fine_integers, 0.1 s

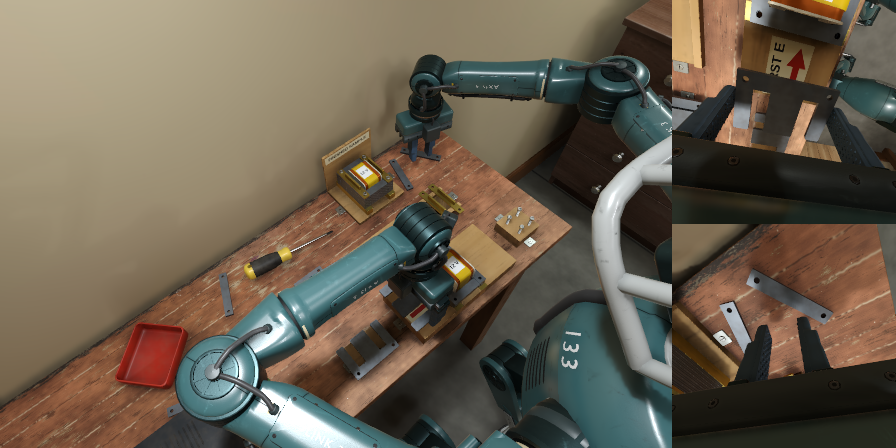R 593 -216 37, -1 1 -100, -31 -95 0, 28. L 332 61 93, -1 0 -100, -100 0 1, 95. Base. Camera 143 298 787, 47 -28 -84, -61 -78 -9
59263,-21568,3745,-30996,4850,157,2830,33177,6067,9344,22170,-22195,-167,9544,0,0,0

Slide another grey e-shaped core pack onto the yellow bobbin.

59257,-21570,3747,-30990,4848,154,2830,33113,-23,10650,22168,-22205,-153,8643,-21,-8,1
